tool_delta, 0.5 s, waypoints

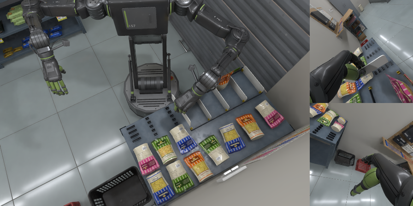R -486 925 508, 1 100 1, 20 1 -98, 96, tips 15 -12 123, 21 106 124, 4 106 125, -13 107 122, -28 104 102. L 86 996 389, -2 100 -9, 89 6 44, 0, tips 15 -40 124, 23 -55 126, 6 -55 125, -10 -41 61, -21 -40 55. Base. Camera 1170, -4 92 39, 100 4 0

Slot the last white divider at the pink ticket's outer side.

R500500500500500499500t500500500i500500500m500500500r500500500l500500500 L505522563500500500501t499496499i500503499m501501500r500501500l500500500 B500500500
